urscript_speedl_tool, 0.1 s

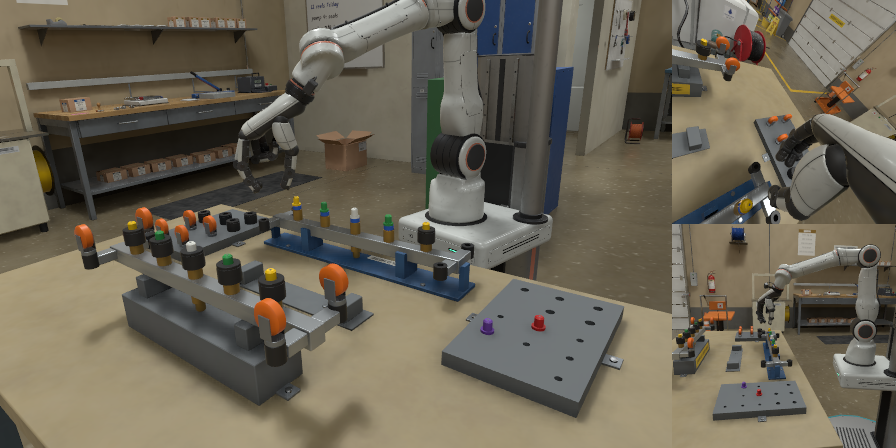R -157 256 1022, 3 100 1, -100 3 7, 43, tips 21 35 176, 34 99 178, 9 99 178, -14 57 94, -30 55 85. Base. Camera 402, -2 33 94, 100 5 0

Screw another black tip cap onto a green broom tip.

speedl(in_tool([-0.105, 0.121, 0.033, -0.05, -0.04, -0.71]), a=5)
rq_move(175)
set_thumb([0.000, 0.000, 0.000])
set_index([0.000, 0.000, 0.000])
set_middle([0.000, 0.000, 0.000])
set_ring([0.000, 0.000, 0.000])
set_little([0.000, 0.000, 0.000])
set_base([0.000, 0.000, 0.00])
